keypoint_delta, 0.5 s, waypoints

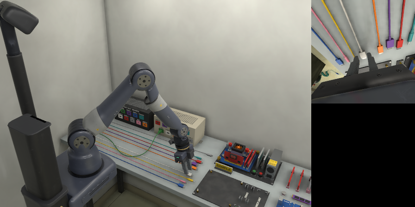R 151 991 1126, 21 97 -14, 56 0 83, 27. Base. Camera 1825, 0 48 88, 100 1 0

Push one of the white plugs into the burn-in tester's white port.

R500521500500500499500500500 B500500500
